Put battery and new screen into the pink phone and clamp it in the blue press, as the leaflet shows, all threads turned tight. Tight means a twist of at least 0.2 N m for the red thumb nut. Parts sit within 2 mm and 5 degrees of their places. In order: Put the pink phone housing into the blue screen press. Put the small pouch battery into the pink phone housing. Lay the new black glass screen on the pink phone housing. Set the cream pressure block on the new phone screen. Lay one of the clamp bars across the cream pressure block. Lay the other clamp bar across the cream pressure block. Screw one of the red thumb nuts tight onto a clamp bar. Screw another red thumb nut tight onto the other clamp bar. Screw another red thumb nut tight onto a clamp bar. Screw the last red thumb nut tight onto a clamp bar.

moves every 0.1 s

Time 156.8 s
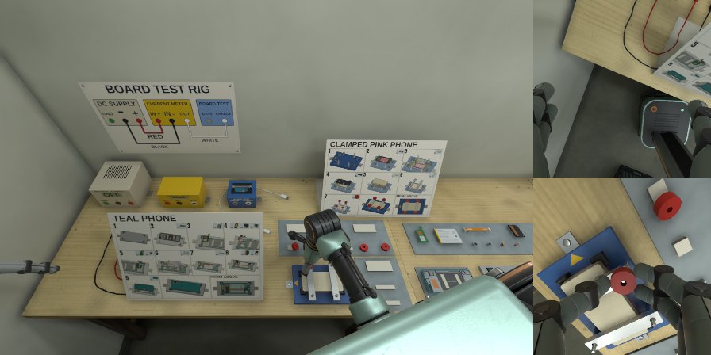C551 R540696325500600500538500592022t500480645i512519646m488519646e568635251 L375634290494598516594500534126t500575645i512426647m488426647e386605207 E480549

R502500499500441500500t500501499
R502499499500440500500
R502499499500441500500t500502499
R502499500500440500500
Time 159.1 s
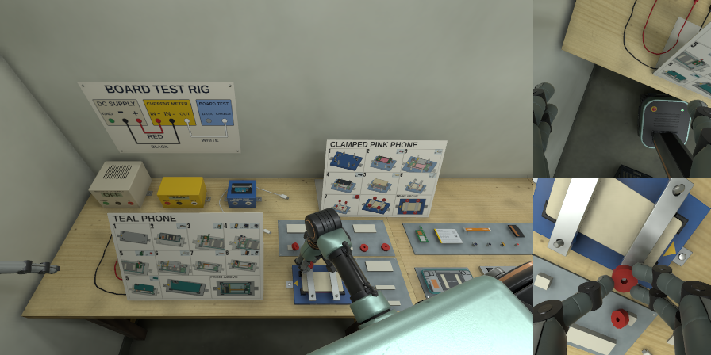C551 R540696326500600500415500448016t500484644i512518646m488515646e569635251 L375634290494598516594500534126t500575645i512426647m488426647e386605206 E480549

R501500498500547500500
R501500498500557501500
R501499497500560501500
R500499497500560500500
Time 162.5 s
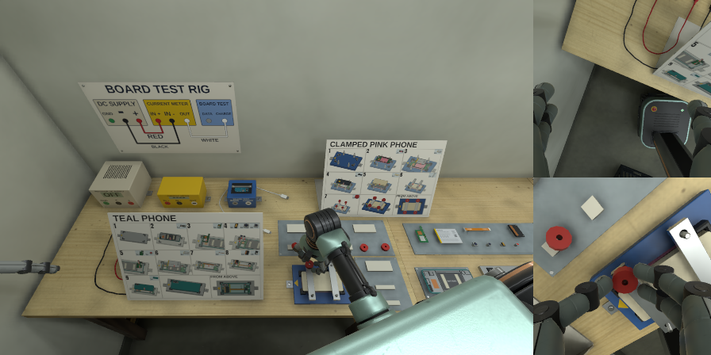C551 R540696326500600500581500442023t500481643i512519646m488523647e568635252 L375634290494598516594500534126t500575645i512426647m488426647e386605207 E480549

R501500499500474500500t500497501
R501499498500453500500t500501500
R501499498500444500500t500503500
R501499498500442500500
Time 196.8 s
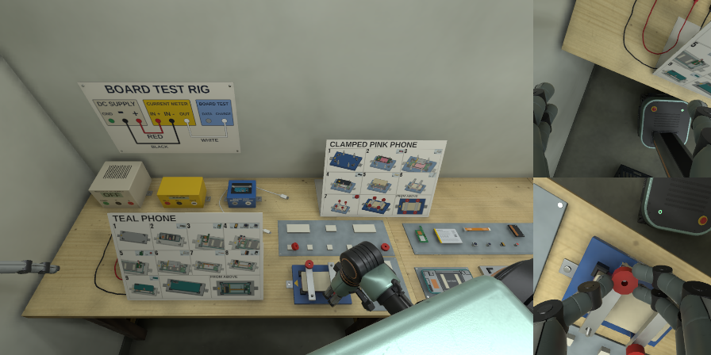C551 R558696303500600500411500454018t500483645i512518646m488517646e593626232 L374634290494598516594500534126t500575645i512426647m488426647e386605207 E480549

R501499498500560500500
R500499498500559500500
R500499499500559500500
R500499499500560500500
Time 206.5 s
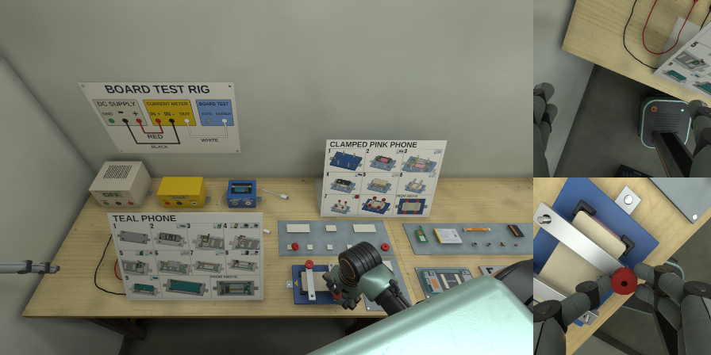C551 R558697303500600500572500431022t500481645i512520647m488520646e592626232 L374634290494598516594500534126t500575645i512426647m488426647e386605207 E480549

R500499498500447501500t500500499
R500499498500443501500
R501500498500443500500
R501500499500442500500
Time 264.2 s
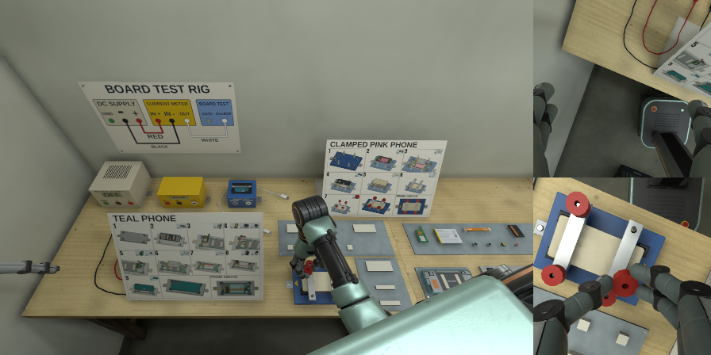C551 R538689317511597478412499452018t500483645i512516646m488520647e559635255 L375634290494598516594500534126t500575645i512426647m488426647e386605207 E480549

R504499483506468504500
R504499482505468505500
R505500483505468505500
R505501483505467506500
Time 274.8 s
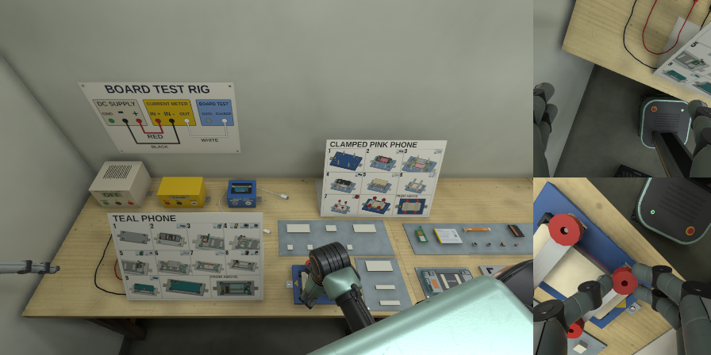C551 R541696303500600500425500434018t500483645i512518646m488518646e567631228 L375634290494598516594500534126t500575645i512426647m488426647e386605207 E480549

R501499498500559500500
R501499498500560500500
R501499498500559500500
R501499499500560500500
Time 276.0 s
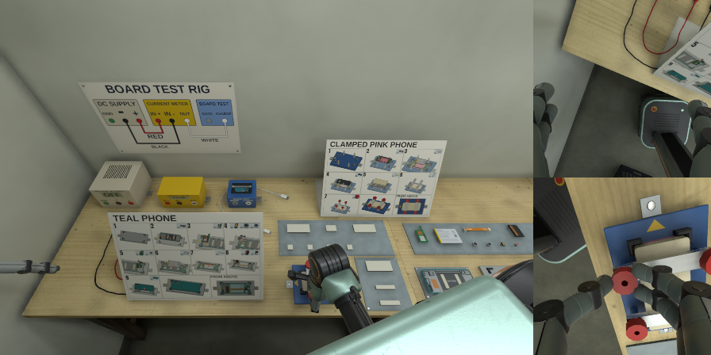C551 R540696302500600500526500596018t500483645i512518646m488518646e566631227 L375634290494598516594500534126t500575645i512426647m488426647e386605207 E480549

R501499500500559501500t500511496i500493498m500492498
R501499500500560500500t500512496i500492498
R501499500500559500500m500492497
R501499500500559500500
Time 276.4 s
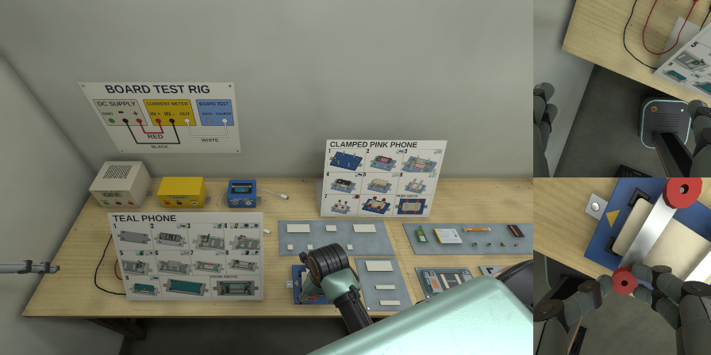C551 R540696302500600500590500544018t500483645i512517646m488518646e566631228 L375634290494598516594500534126t500575645i512426647m488426647e386605207 E480549

R502500500500560500500m500492497
R502500500500560500500t500512495i500492497
R502499500500559500500
R502499500500560500500
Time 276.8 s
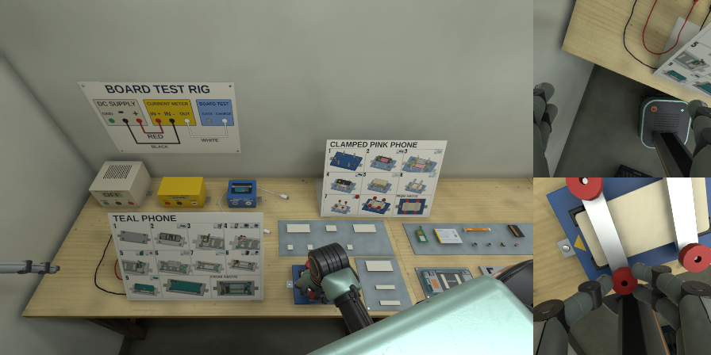C551 R540696303500600500593500462018t500483645i512517646m488518646e567631228 L375634290494598516594500534126t500575645i512426647m488426647e386605207 E480549

R502499500500559500500t500511496i500493498m500493498
R502499500500542500500t500505498i500497499m500497499
R502499499500519500500t500499500i500501500m500501500
Rt500498500i500502500m500502500
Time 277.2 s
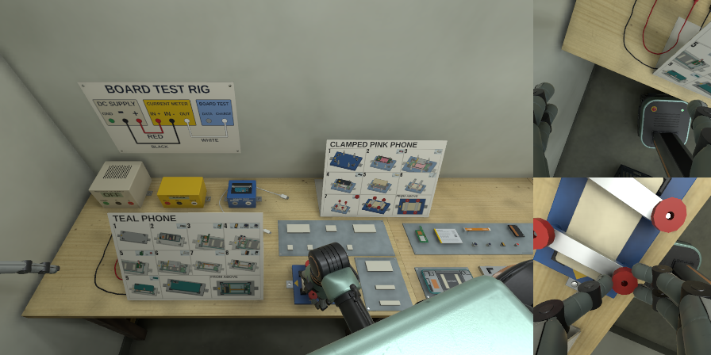C551 R540696303500600500555500417019t500482645i512518646m488519646e567631228 L375634290494598516594500534126t500575645i512426647m488426647e386605207 E480549

Rt500498500i500502500m500502500
hold
Rm500499500
R500500499500483500500
R500500499500460500500
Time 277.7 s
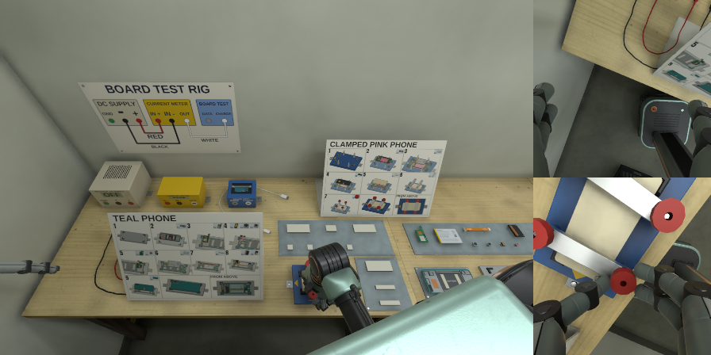C551 R540696303500600500561500421023t500480646i512520646m488519646e566631228 L375634290494598516594500534126t500575645i512426647m488426647e386605207 E480549

R500500499500445500500
R500499499500441500500
R501499498500442500500
R501499498500440501500
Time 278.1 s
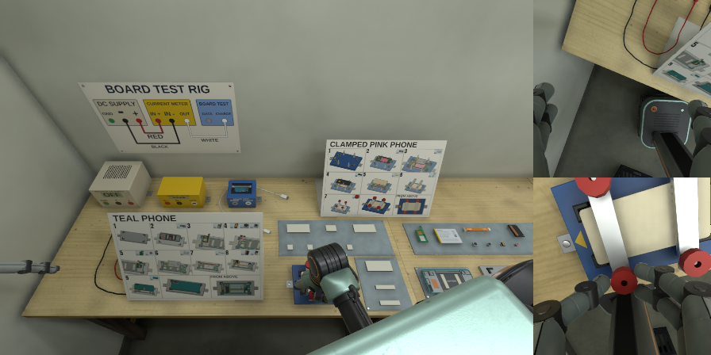C551 R540696303500600500599500490023t500480646i512520646m488519646e566631228 L375634290494598516594500534126t500575645i512426647m488426647e386605207 E480549

R501500499500441501500
R501500499500440500500t500499500
R502499499500441500500
R502499499500441500500
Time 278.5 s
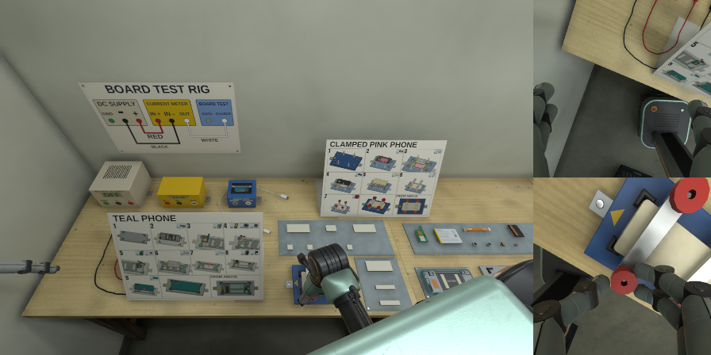C551 R540696302500600500573500568023t500479646i512520646m488519646e566631228 L374634290494598516594500534126t500575645i512426647m488426647e386605207 E480549

R502499499500441500500
R501500499500440500500m500501500
R502500499500441501500
R502500499500440501500i500501500
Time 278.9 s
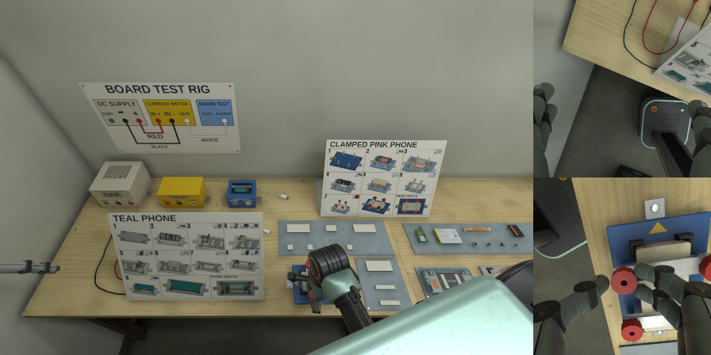C551 R540696302500600500498500600024t500479646i512520646m488520646e567631228 L375634290494598516594500534126t500575645i512426647m488426647e386605207 E480549

R502499500500440500500
R502499500501440500500
R502499500500441500500
R502500500500440500500
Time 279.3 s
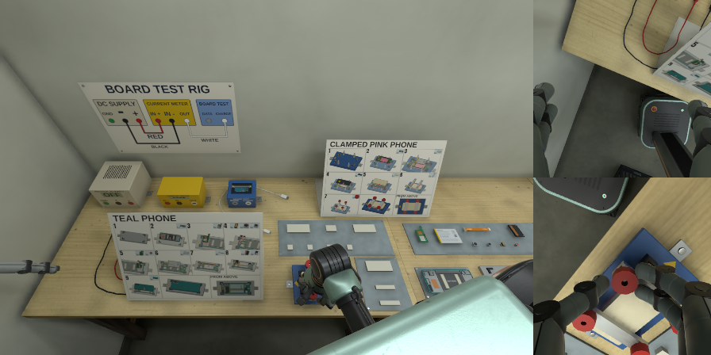C551 R541696302500600500423500564025t500479646i512521647m488520646e567631227 L375634290494598516594500534126t500575645i512426647m488426647e386605207 E480549

R501500501500441500500
R501500500500441500500
R501499500500441500500
R501499500500440500500m500501501
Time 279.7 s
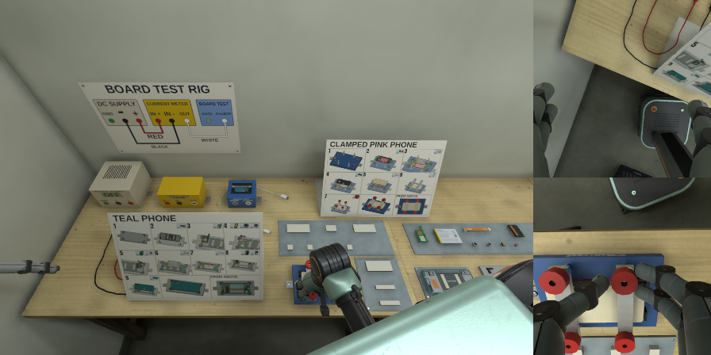C551 R541696303500600500401500485025t500479646i512521647m488520646e567631228 L375634290494598516594500534126t500575645i512426647m488426647e386605207 E480549

R501499501500441500500
R501500501500441500500
R500500500500441500500
R500499499500440501500
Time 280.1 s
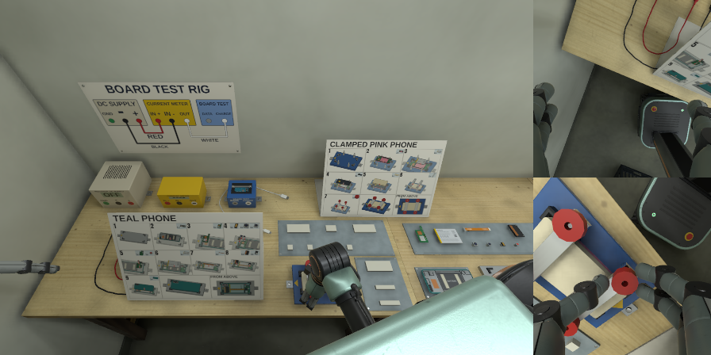C551 R540696303500600500447500415025t500479646i512521647m488521647e567631228 L375634290494598516594500534126t500575645i512426647m488426647e386605207 E480549

R500499499500442501500
R500499499500451500500t500505500i500495500m500494500
R500500500501473500500
Rt500505500i500495500m500494500
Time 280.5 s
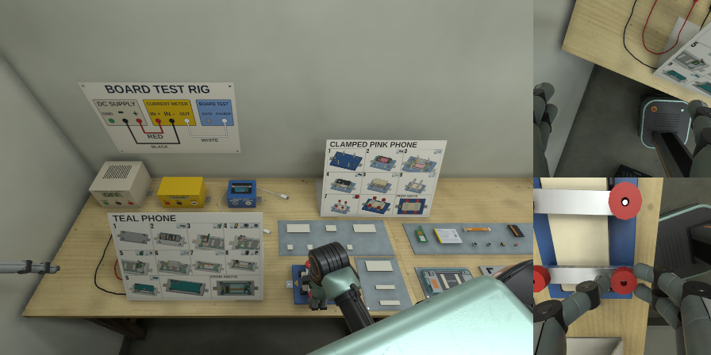C551 R540696303500600500508500400020t500481646i512518647m488518647e567631228 L375634290494598516594500534126t500575645i512426647m488426647e386605207 E480549

R501500499500499500500t500502499i500499499m500497499
Rt500507497i500495498m500494497
Rt500512495i500492497m500491496
Rt500514494i500490497m500489496
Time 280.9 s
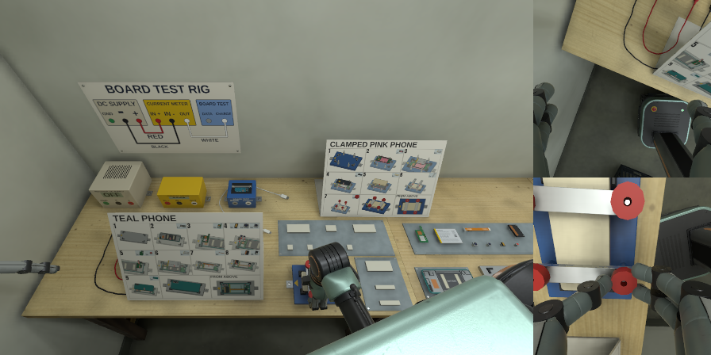C551 R540696303500600500509500400018t500482645i512517646m488517647e567631228 L375634290494598516594500534126t500575645i512426647m488426647e386605207 E480549

Rt500513495i500491497
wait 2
R502499499500524500500
R502499499500547500500
R502499499500558500500
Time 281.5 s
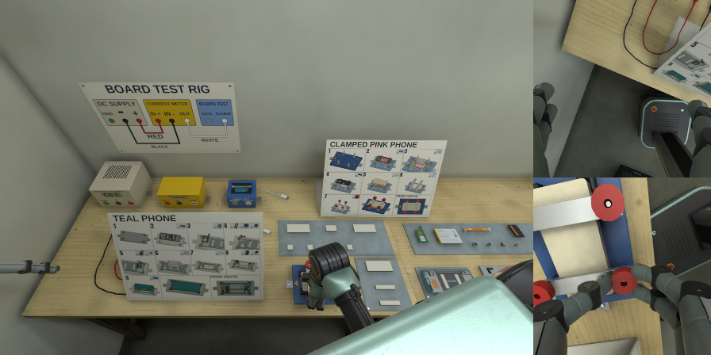C551 R540696303500600500478500403017t500482645i512517646m488517647e567631228 L375634290494598516594500534126t500575645i512426647m488426647e386605207 E480549

R502499499500560500500
R502499499500560500500
R502499499500558500500
R502499499500558500500
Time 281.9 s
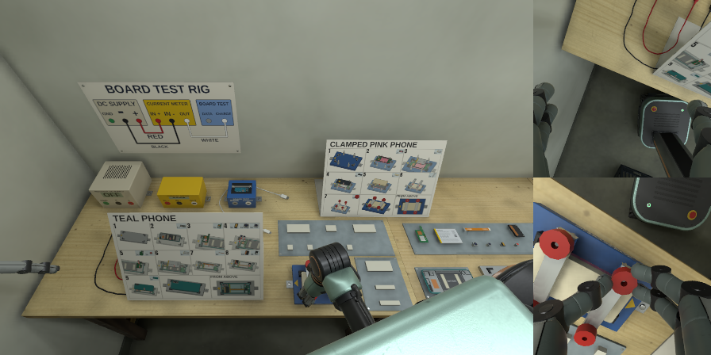C551 R541696303500600500412500452017t500482645i512517646m488517647e567631228 L375634290494598516594500534126t500575645i512426647m488426647e386605207 E480549

R502499498500560500500
R501499498500560500500
R501499498500560500500
R501499499500560500500
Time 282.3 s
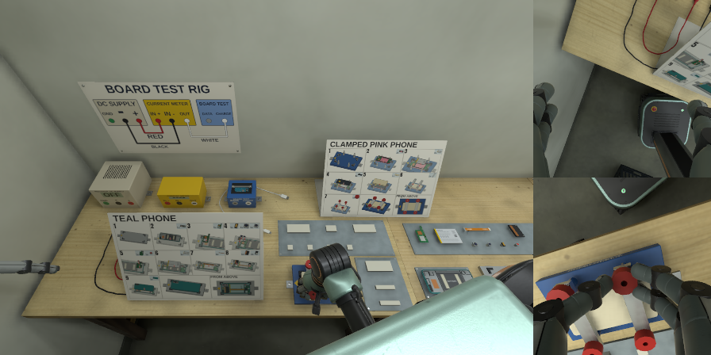C551 R541696302500600500406500534017t500483645i512517646m488517647e568631228 L375634290494598516594500534126t500575645i512426647m488426647e386605207 E480549

R501499499500560500500
R500499499500559500500
R500499499500559500500
R500499499500559500500
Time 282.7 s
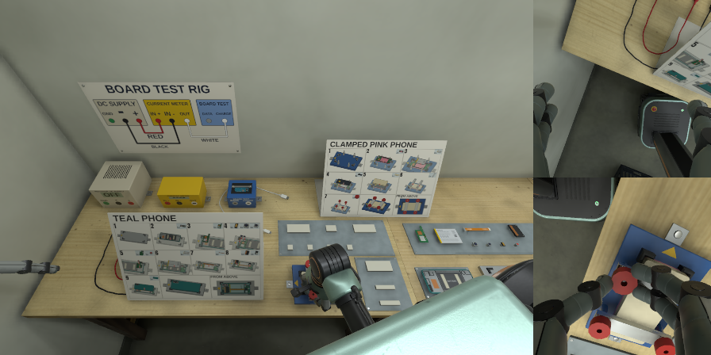C551 R540696302500600500464500593017t500483645i512517646m488517647e567631228 L375634290494598516594500534126t500575645i512426647m488426647e386605207 E480549

R500499499500559500500
R500499499500559500500
R500499500500560500500
R501499500500560500500
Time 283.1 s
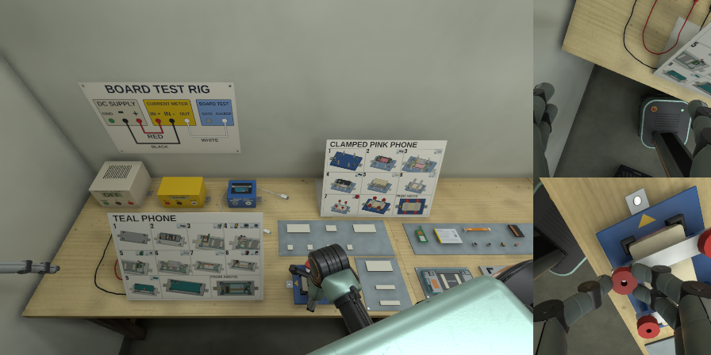C551 R540697302500600500546500589017t500483645i512517646m488517647e566631227 L375634290494598516594500534126t500575645i512426647m488426647e386605207 E480549

R501499500500560500500
R501499500500558500500
R501499500500558500500
R501499500500560500500
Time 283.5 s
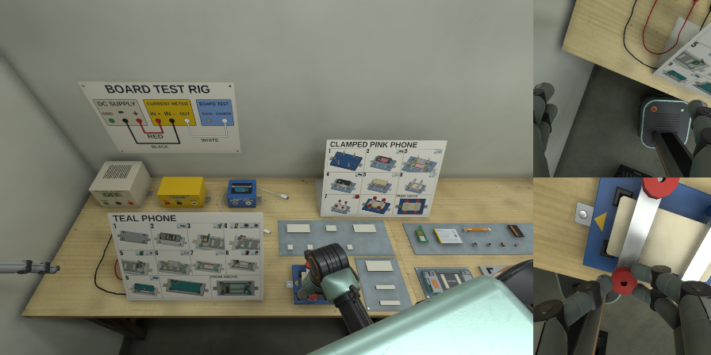C551 R540697302500600500597500525017t500482645i512517646m488517647e566631228 L375634290494598516594500534126t500575645i512426647m488426647e386605207 E480549

R501499500500560500500
R501499500500560500500
R502499500500559500500
R502499500500559500500t500511496i500492498m500490497
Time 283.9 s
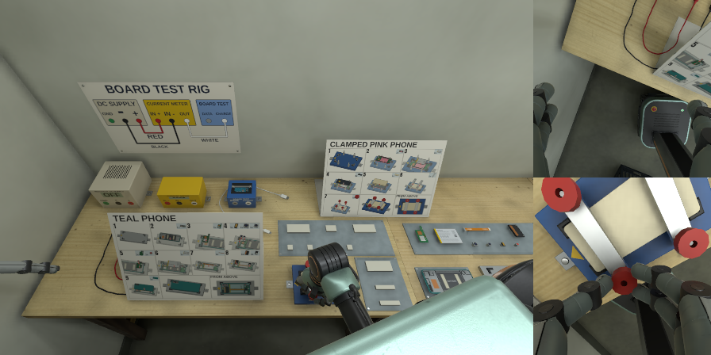C551 R540697303500600500582500442017t500482645i512517646m488517647e566631228 L375634290494598516594500534126t500575645i512426647m488426647e386605207 E480549

R502499500500542500500t500505498i500497499m500496499
R501499499500521500500t500499500i500501500m500501500
Rt500498500i500502500m500502500
Rt500498500i500503500m500503500
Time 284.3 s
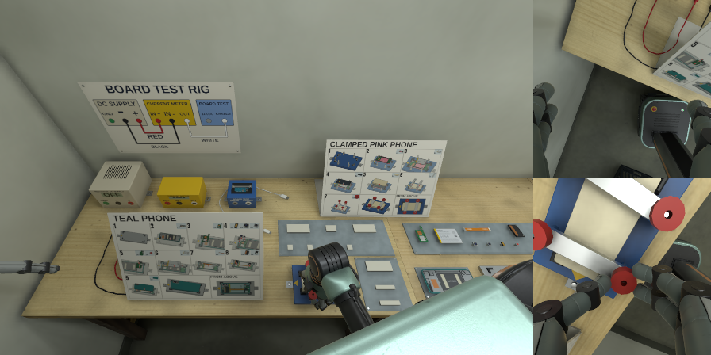C551 R540697303500600500555500416022t500480646i512518646m488519647e566631228 L375634290494598516594500534126t500575645i512426647m488426647e386605207 E480549

hold
hold
R501500499501483500500
R501500499501460500500t500499500
R500500499500445500500
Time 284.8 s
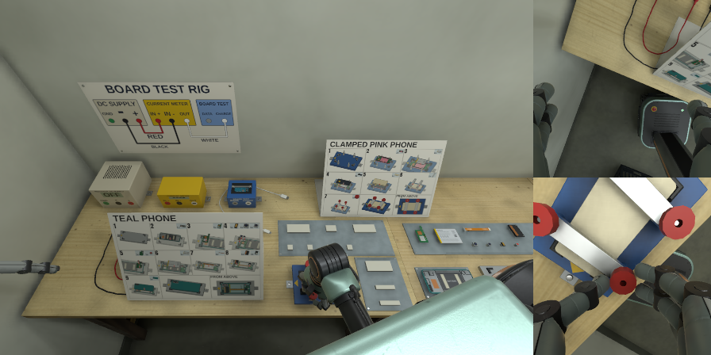C551 R540697303500600501575500433024t500479645i512520646m488521647e566631228 L375634290494598516594500534126t500575645i512426647m488426647e386605207 E480549

R500499499500442500500
R501499499500442500500
R501499498500440500500
R501500498500440500500
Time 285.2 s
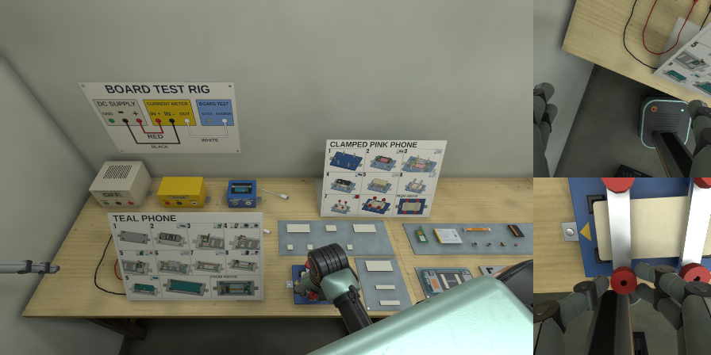C551 R540697303500600500599500512025t500478645i512520646m488521647e566631228 L375634290494598516594500534126t500575645i512426647m488426647e386605207 E480549

R502500499500441501500
R502500499500440501500
R502499499500441500500
R501499499500440500500
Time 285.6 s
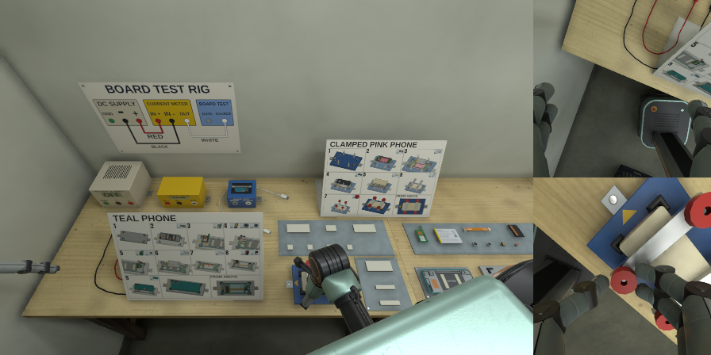C551 R540697302500600500558500582025t500478645i512520646m488521647e566631227 L374634290494598516594500534126t500575645i512426647m488426647e386605207 E480549

R502499499500440500500
R502500499500441500500
R502500499500442500500
R502500500500440500500
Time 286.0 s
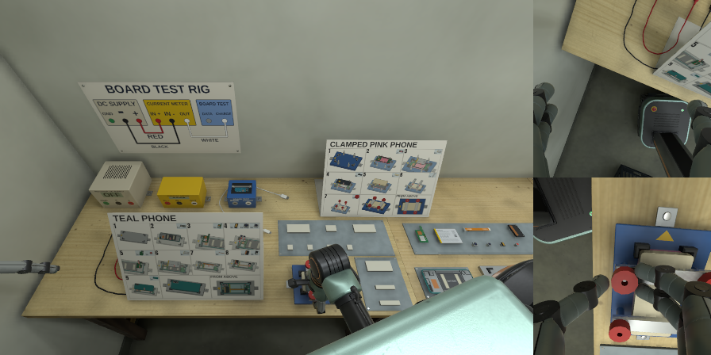C551 R540697302500600500477500597025t500478645i512520646m488521647e567631227 L375634290494598516594500534126t500575645i512426647m488426647e386605207 E480549

R502499500500440501500
R502499500500441501500
R502499500500441500500
R501500501501440500500
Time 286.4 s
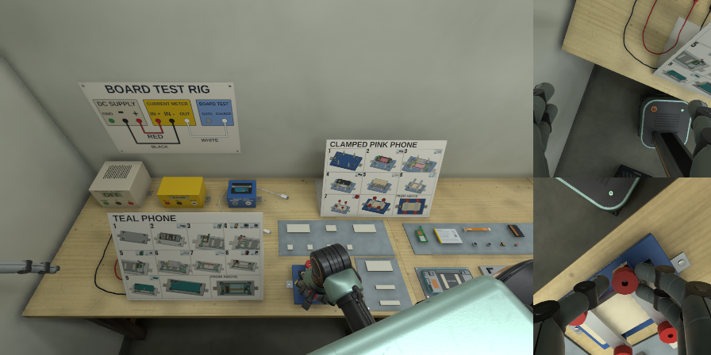C551 R541697302500600500412500547025t500478645i512520646m488521647e568631228 L375634290494598516594500534126t500575645i512426647m488426647e386605207 E480549

R501500501500440500500
R501499500500440500500
R501499500500440500500
R501499500500440500500
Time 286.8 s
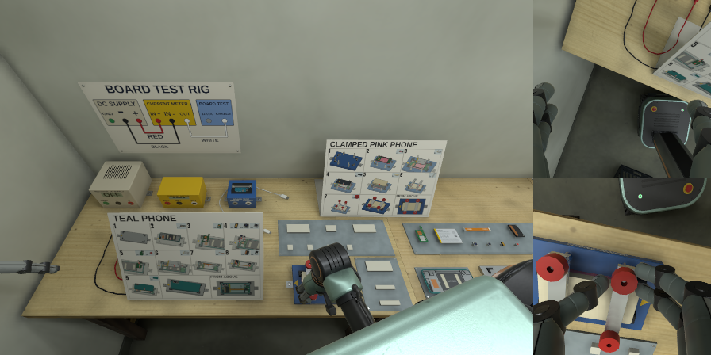C551 R541697303500600500407500464025t500478645i512521646m488521647e568631228 L375634290494598516594500534126t500575645i512426647m488426647e386605207 E480549

R500500501500441500500
R500500500501441500500
R500500500501440500500
R500499499500441500500
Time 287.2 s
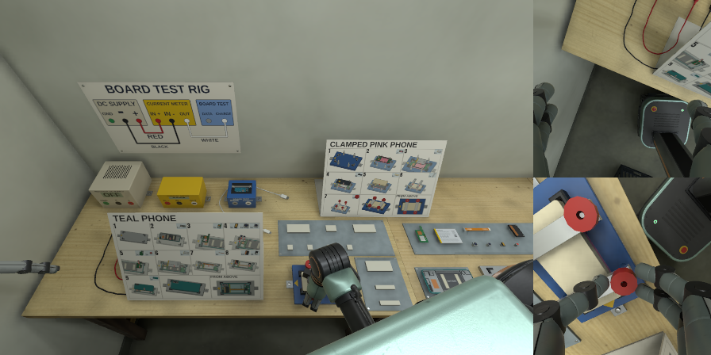C551 R540697303500600501466501406025t500478645i512521646m488521647e567631228 L375634290494598516594500534126t500575645i512426647m488426647e386605207 E480549

R500499500500452500500t500505500i500495500m500494500
R500499500500473500500
R501500500500491500500t500505500i500495500m500494499
Rt500502499i500499499m500497498
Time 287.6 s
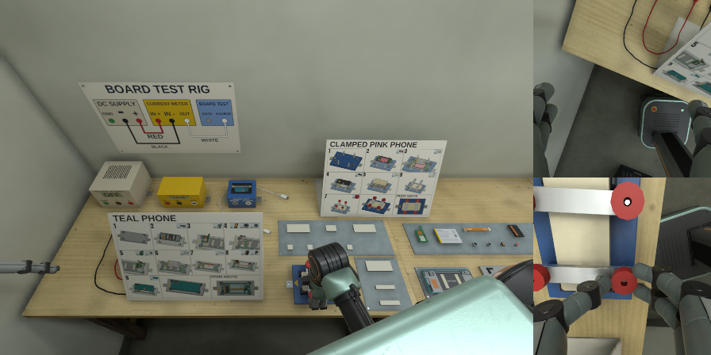C551 R540697303500600500509500400020t500481646i512518647m488518648e567631228 L375634290494598516594500534126t500575645i512426647m488426647e386605207 E480549

Rt500507497i500495498m500494497
Rt500511495i500492497m500490496
R501499499t500513495i500490497m500489497
R501499499
hold
Rm500489496
hold
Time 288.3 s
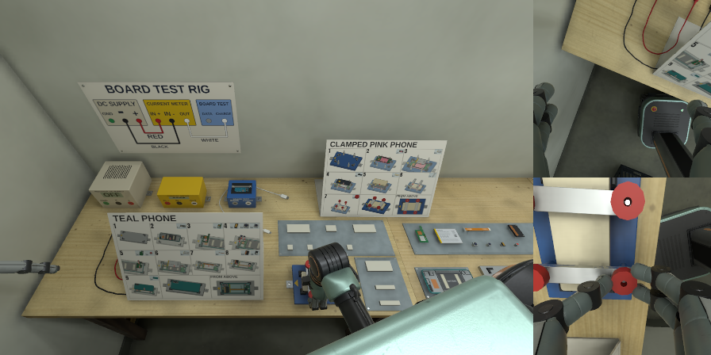C551 R540697303500600500509500400017t500482645i512517646m488517647e567631228 L375634290494598516594500534126t500575645i512426647m488426647e386605207 E480549

R501499499500511501500t500518492i500487495m500485494
R502499499500533501500t500523489i500483493m500481492
R502499499500551500500
R502499499500558500500t500523489i500483493m500481492
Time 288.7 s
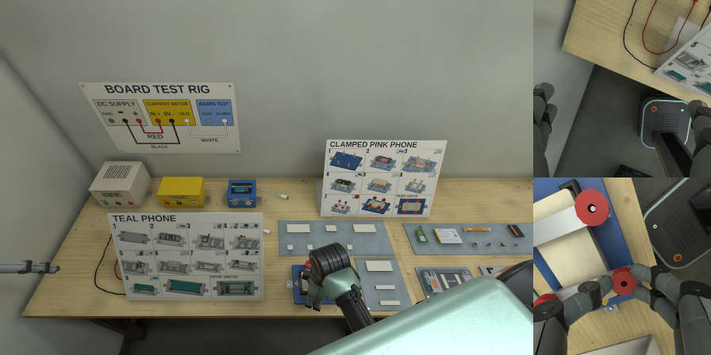C551 R540697303500600500460500409016t500483645i512516646m488517647e567631228 L375634290494598516594500534126t500575645i512426647m488426647e386605207 E480549

R502499499500560500500
R502499499500559500500
R502499499500559500500
R501499499500559500500
